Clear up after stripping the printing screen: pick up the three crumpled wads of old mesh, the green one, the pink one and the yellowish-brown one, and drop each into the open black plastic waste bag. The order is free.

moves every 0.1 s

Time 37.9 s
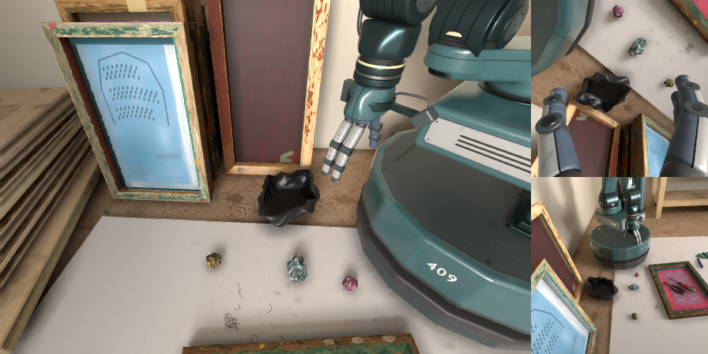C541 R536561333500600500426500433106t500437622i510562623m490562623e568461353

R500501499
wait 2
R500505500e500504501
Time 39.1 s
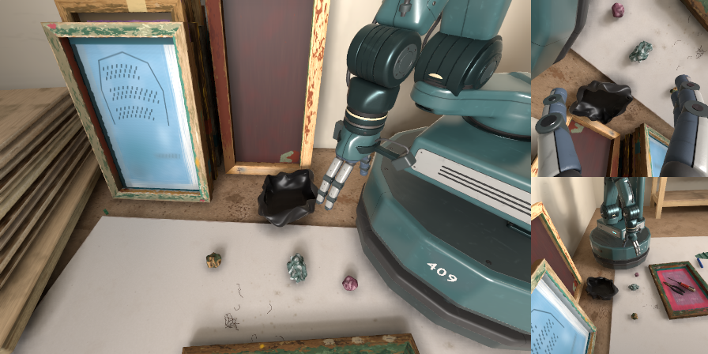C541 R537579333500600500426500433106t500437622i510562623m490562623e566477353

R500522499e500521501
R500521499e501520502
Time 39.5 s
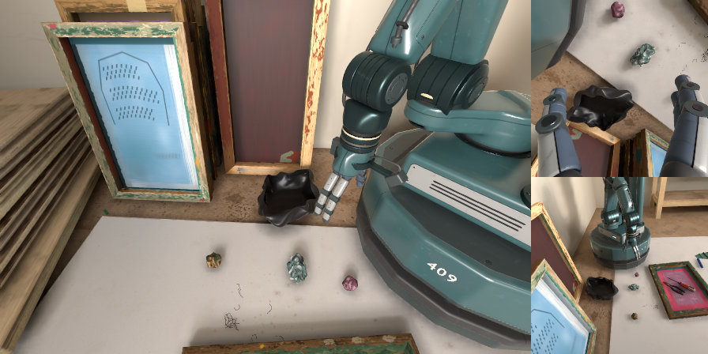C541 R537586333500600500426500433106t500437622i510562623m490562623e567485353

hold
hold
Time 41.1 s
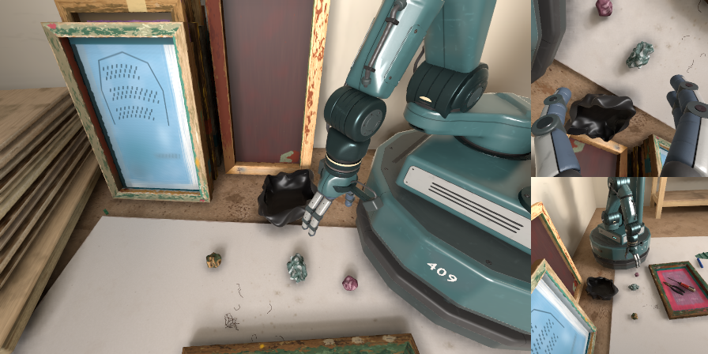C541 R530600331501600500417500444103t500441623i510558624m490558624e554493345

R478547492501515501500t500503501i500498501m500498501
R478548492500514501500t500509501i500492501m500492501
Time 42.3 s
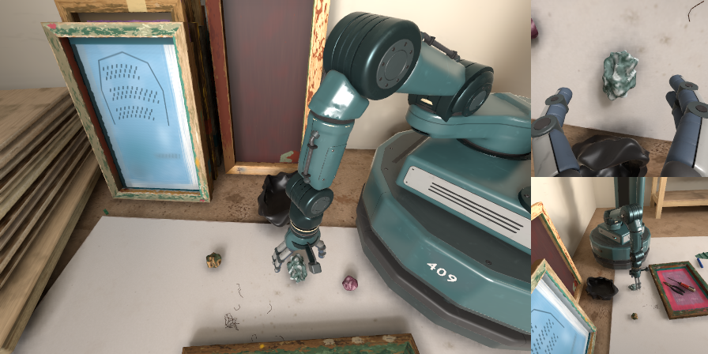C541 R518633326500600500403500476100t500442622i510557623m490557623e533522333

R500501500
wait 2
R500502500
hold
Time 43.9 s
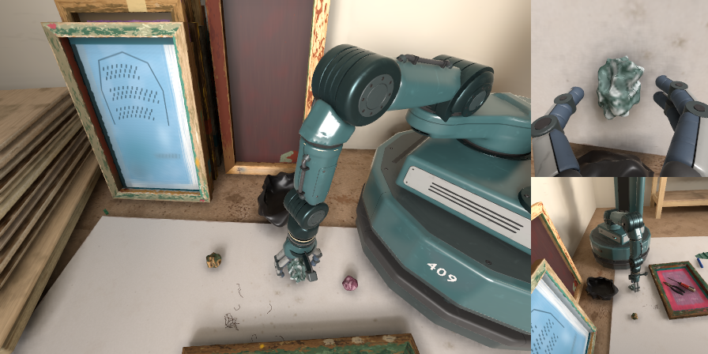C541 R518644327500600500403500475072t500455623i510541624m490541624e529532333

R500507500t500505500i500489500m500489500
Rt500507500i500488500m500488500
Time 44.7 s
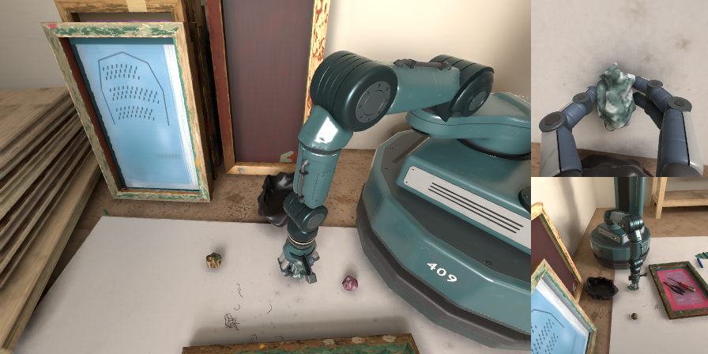C541 R518645327500600500403500476031t500474623i510518624m490518624e529533333

Rt500505498i500494498m500494498
Rt500515495i500485495m500485495
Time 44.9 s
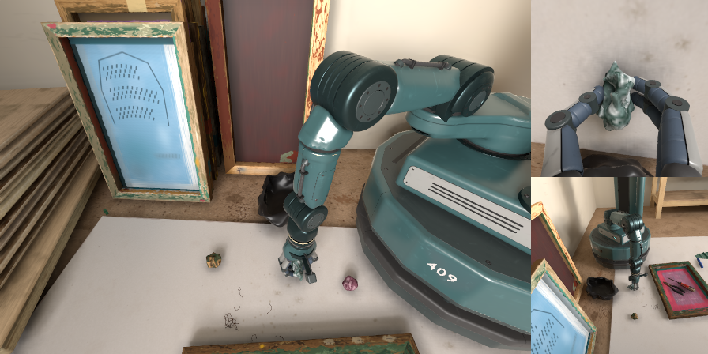C541 R518645327500600500403500476022t500480622i510516623m490516624e529533333

Rt500521490i500479491m500478491
Rt500519492i500483493m500482493
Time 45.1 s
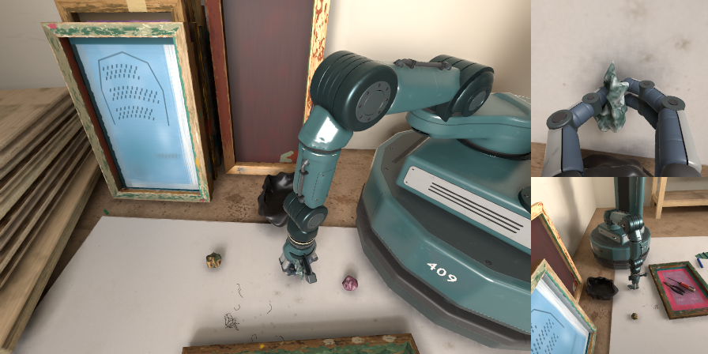C541 R518645327500600500403500476012t500484620i510510621m490510621e529533333

Rt500510496i500489497m500490497
Rt500504500i500494499m500495500
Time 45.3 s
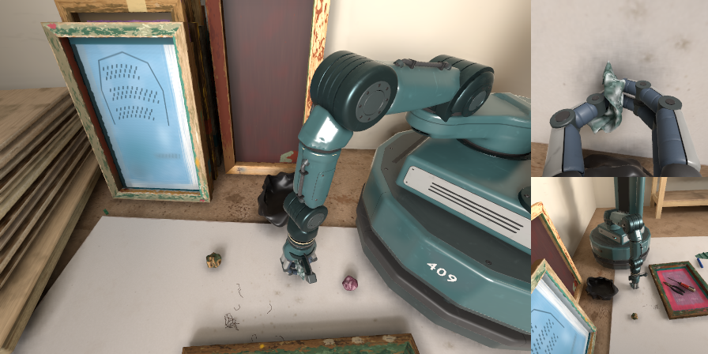C541 R518645327500600500403500475000t500490618i510506620m490504620e529533333

Rt500501501i500496500m500497500
Rt500500501m500499500
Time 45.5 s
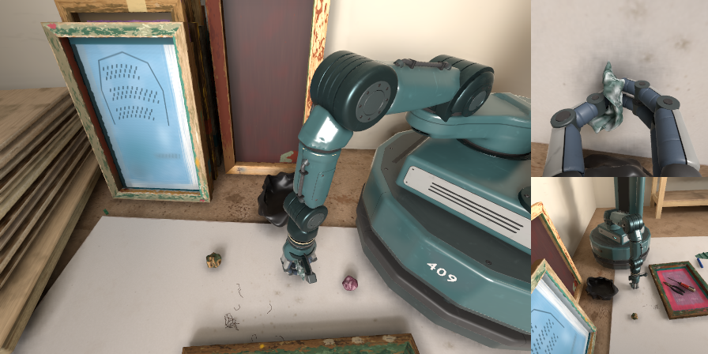C541 R518645327500600500403500475002t500489619i510506622m490504621e529533333

Rt500499501i500498500
Rt500498501m500500501
Rt500498501i500499500m500501501
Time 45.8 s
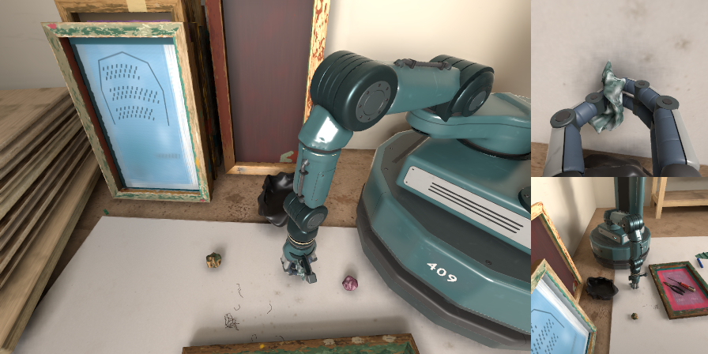C541 R518645327500600500403500476004t500487620i510506622m490505622e529533333

Rt500498501
hold
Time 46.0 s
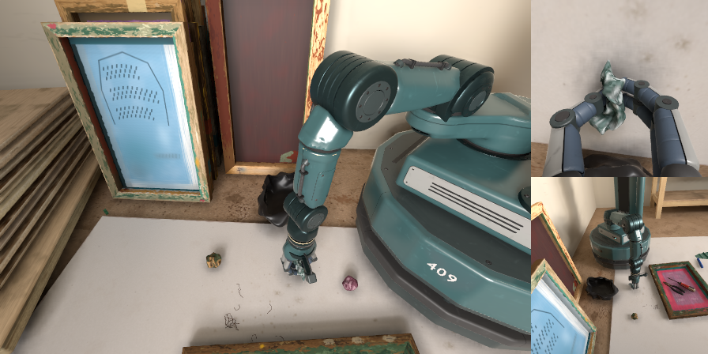C541 R518645327500600500403500476005t500486621i510505622m490505622e529533333

Rt500498501i500500501m500501500
hold
R500496500500501500500m500501501
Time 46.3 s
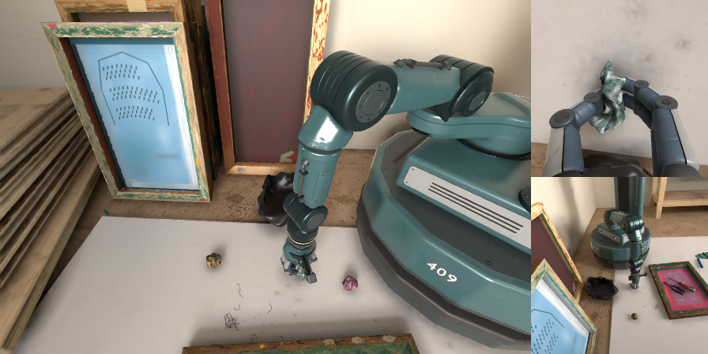C541 R518645327500600500403500476007t500485621i510506623m490506622e529533333

R500489500500503500500
R500479502500505500500
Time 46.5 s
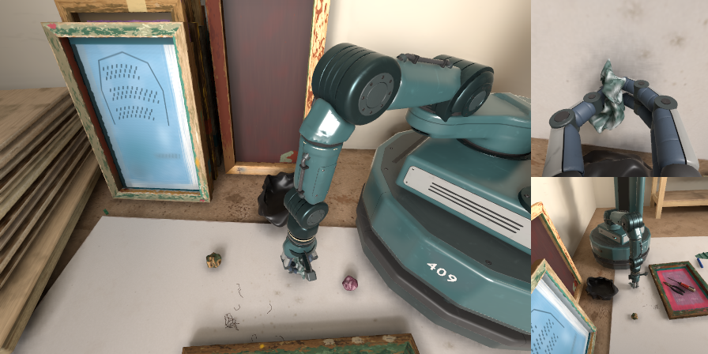C541 R518643327500600500403500477008t500484622i510506623m490507623e530531333

R500470503500506500500
R500461507500508500500
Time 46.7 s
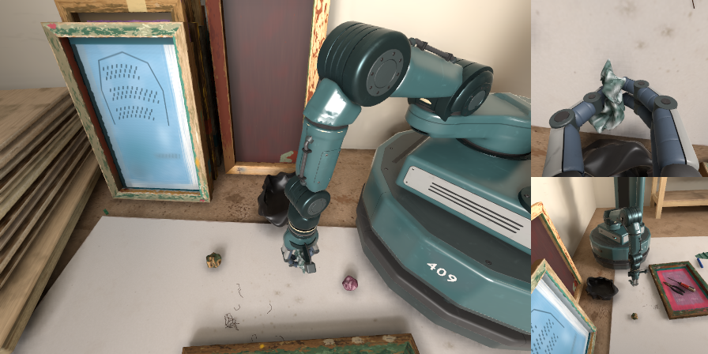C541 R518634328500600500401500483008t500484622i510506623m490507623e531524334

R500455512500509500500
R500454519500510500500
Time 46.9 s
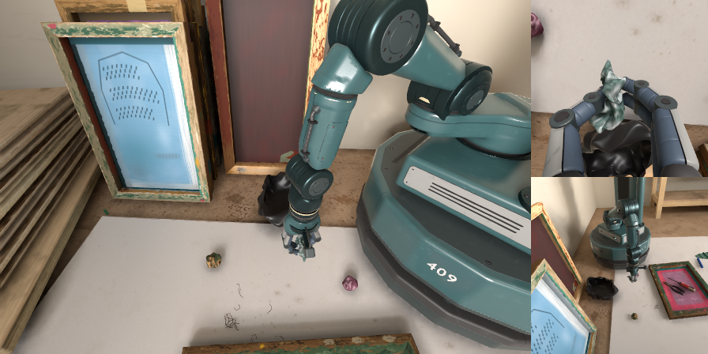C541 R518624331499600499400499490008t500484622i510506623m490507623e534515338

R499457526501510499500
R498465535501511499500
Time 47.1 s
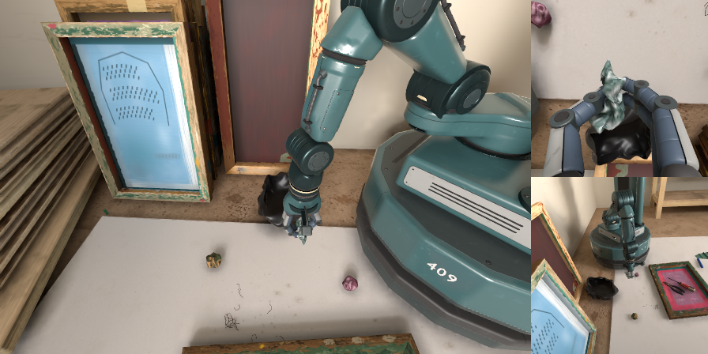C541 R517615338500600500400500498008t500484622i510506623m490507623e538507344

R498473543500511500500
R499485548500510500500
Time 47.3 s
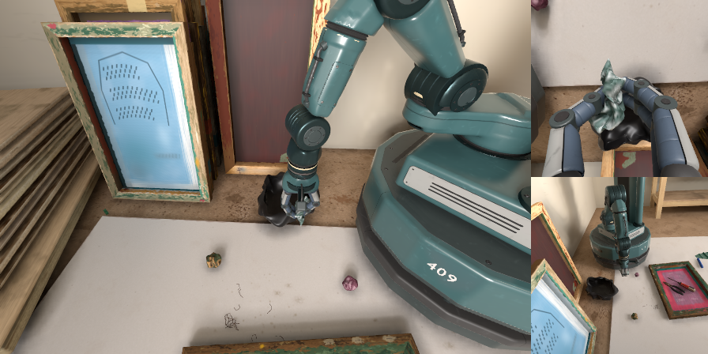C541 R517609347499600499400499506008t500484622i510506623m490507623e541502352

R498496550501510499500
R498508551501510499500
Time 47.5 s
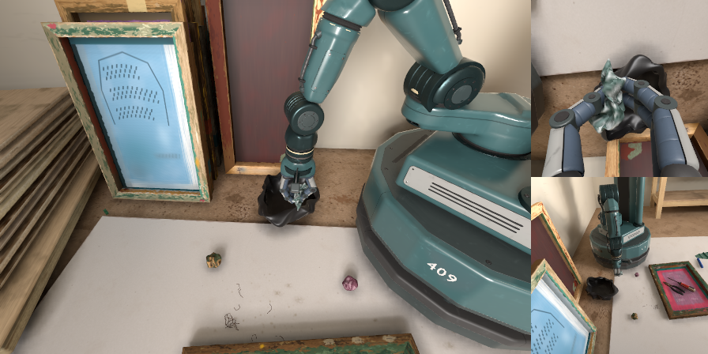C541 R516609358500600500401500513008t500484622i510506623m490507623e541501360

R498517549500510500500
R498525546500510500500
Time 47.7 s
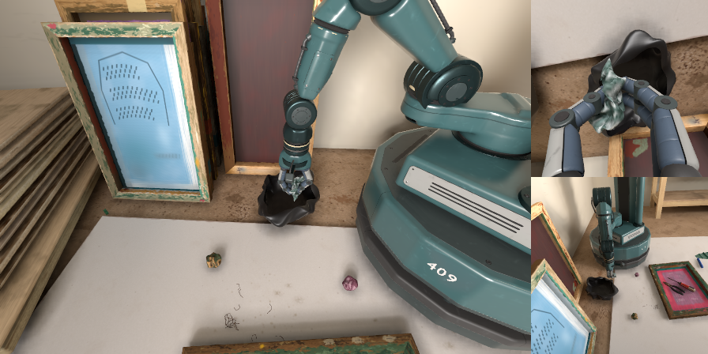C541 R516614369500600499402500521008t500484622i510506623m490507623e539503367

R498531542501510500500
R499533534501509501500
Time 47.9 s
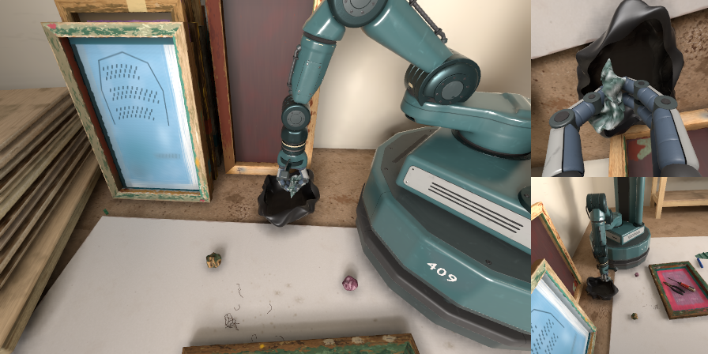C541 R515620377500600499404500528008t500484622i510506623m490507623e536508374

R499532525501508501500
R499526517501506500500
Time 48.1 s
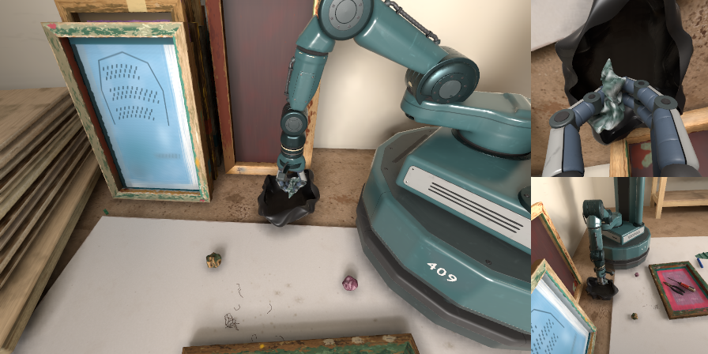C541 R515627382500600500406500533008t500484622i510506623m490507623e533514379

R499520511500505500500
R500512506
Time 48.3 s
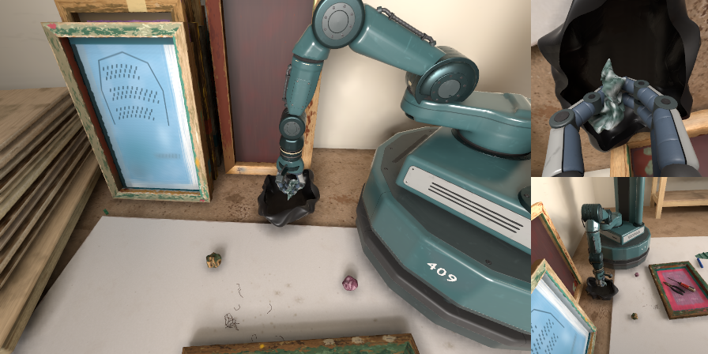C541 R515630384500600499407500536008t500484622i510506623m490507623e531518381

hold
hold
R500501499
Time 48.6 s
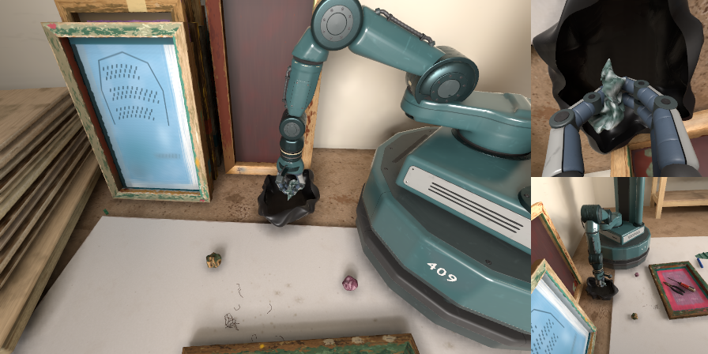C541 R515631384500600499407500536008t500484622i510506623m490507623e531519382

hold
hold
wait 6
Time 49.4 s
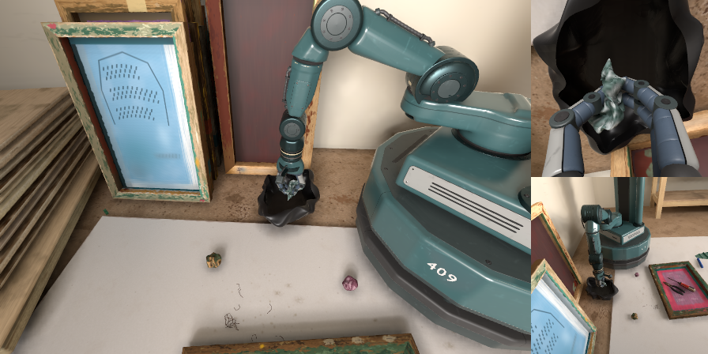C541 R515631384500600499407500536008t500484622i510506623m490507623e531519382

hold
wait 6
R500500500t500498501i500502500m500502500
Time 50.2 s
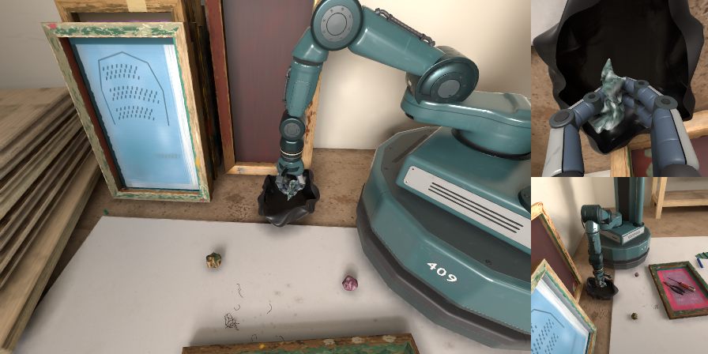C541 R515631384500600499407500536008t500484622i510506623m490507623e531519382

R500499500t500489502i500515502m500514502
Rt500478501i500527501m500524501
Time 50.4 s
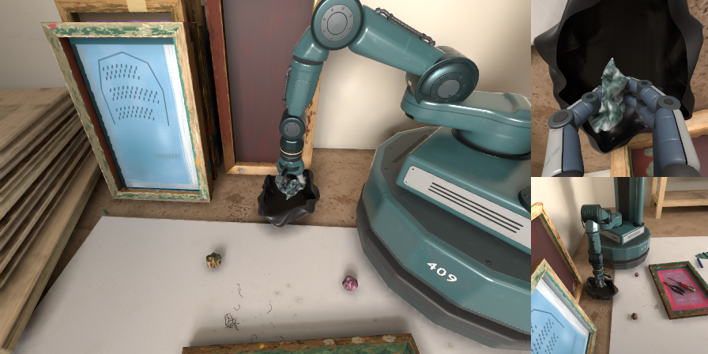C541 R515630384500600499407500536020t500479623i510513624m490513624e531519382

Rt500476500i500530500m500528500
Ri500524498m500525498
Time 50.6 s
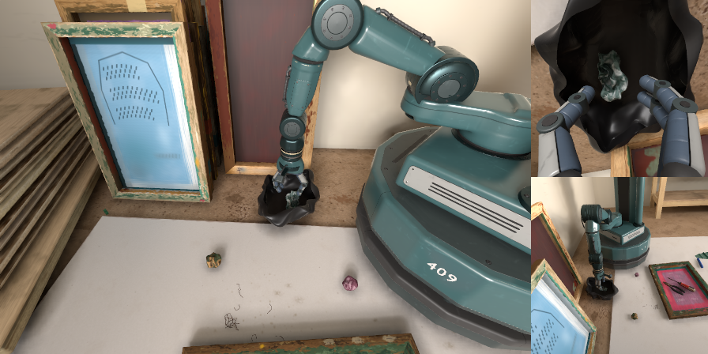C541 R515630384500600499407500536053t500463623i510531625m490530625e531519382

hold
hold
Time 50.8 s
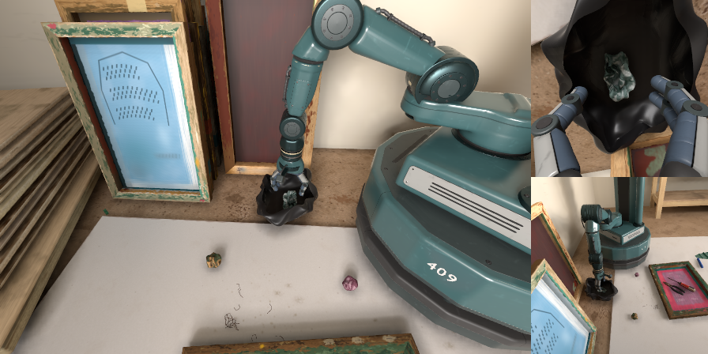C541 R515630384500600499407500536067t500459623i510539623m490540623e531519382

hold
hold
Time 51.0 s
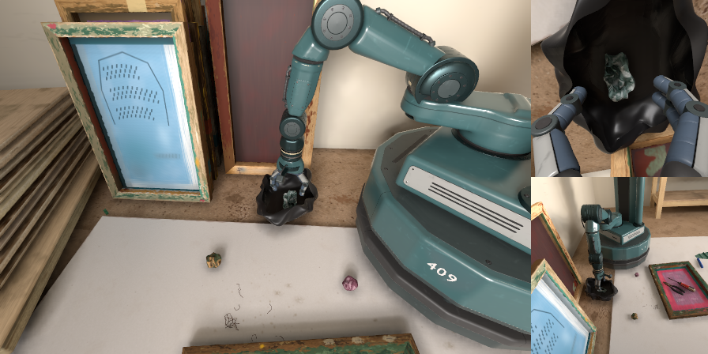C541 R515630384500600499407500536069t500458623i510541623m490542623e531519382

Ri500501500
hold
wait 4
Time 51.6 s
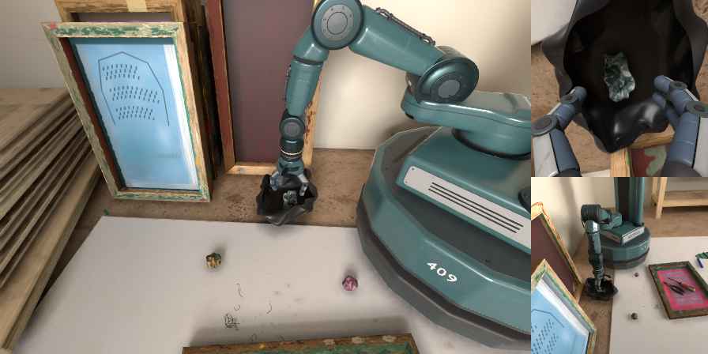C541 R515630384500600499407500536070t500458623i510541623m490542623e531519382

hold
hold
R502492495501503500500t500493500i500507500m500506500
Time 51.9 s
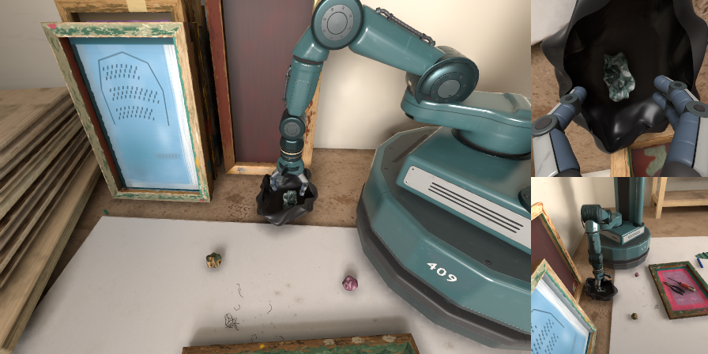C541 R515630384500600499407500537070t500458623i510542623m490542623e531519382

R505483489501506500500t500491500i500509500m500509500
R512480476500509500500
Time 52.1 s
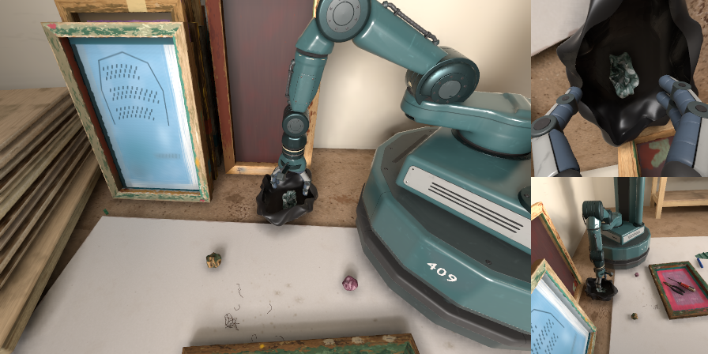C541 R516626381500600500409500542082t500452623i510548623m490548623e532515379

R518482464500512500500
R522487458500513500500
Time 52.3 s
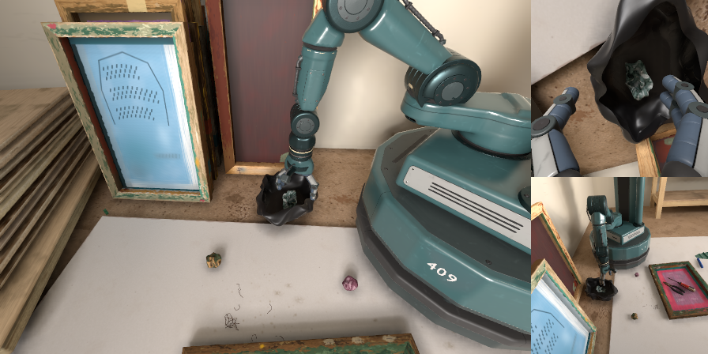C541 R521622373499600500413499550086t500449623i510550623m490550623e534510373

R523492456500513499500
R523497456500513499500
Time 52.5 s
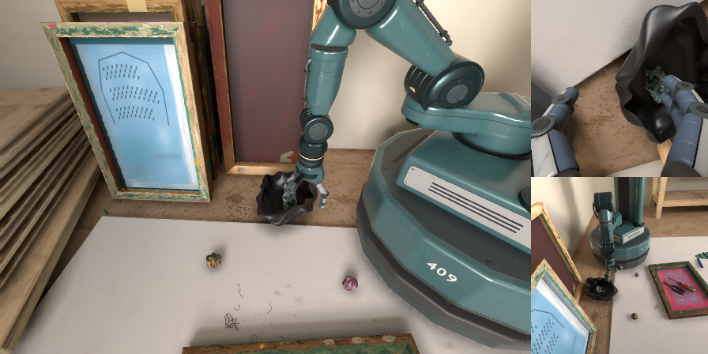C541 R526620363500600499418500558087t500449623i510550623m490550623e535508366

R521499457501513499500e508497463
R520501457501513500500e514499463
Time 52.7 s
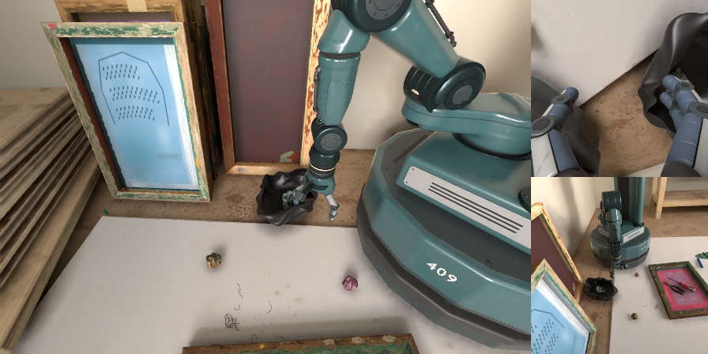C541 R531621354500600500424500565087t500449623i510550623m490550623e536507357

R521502456500513500500e518501464
R522504455500513499500
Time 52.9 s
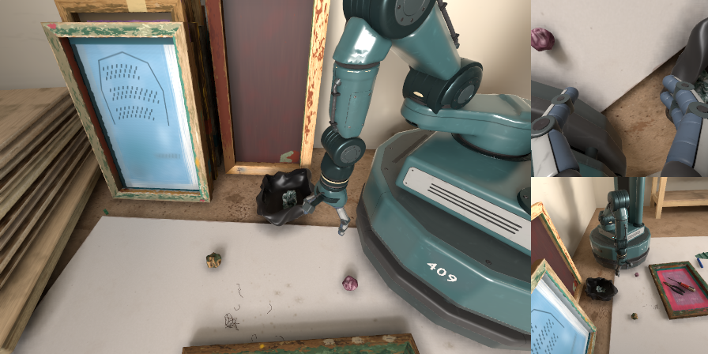C541 R536621345500600500431499572087t500449623i510550623m490550623e540507349

R521506455500513499500
R521510455500513500500
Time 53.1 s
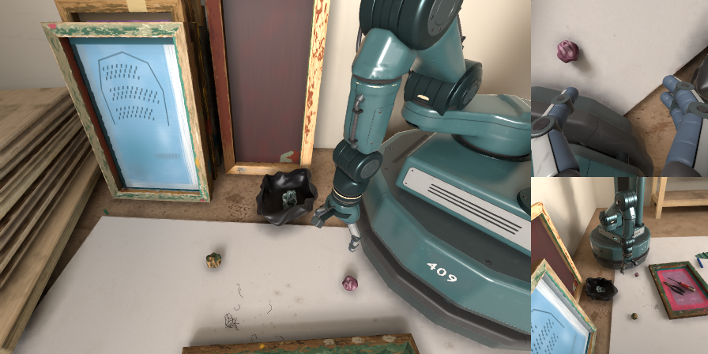C541 R541623335500600501438499579087t500449623i510550623m490550623e543509339

R521514456499513500500
R518517462500512500500
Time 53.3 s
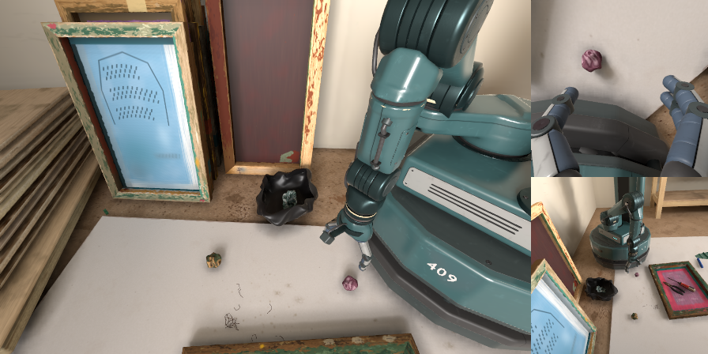C541 R546626326500600500446500584087t500449623i510550623m490550623e547511330

R515519469500511500500e504518460
R510519480500509500500e500517470
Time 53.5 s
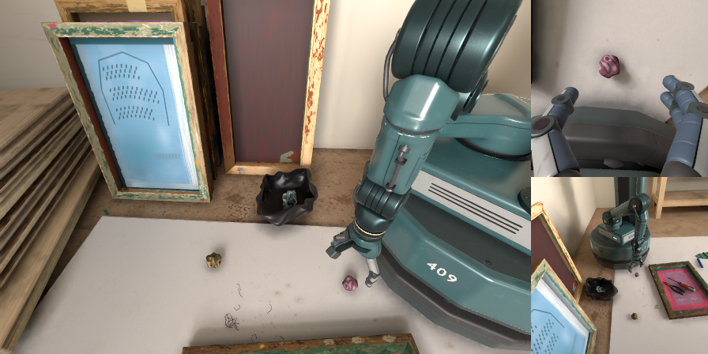C541 R549630321500600501452499588087t500449623i510550623m490550623e548515321

R506518489500506500500
R502513496500503500500
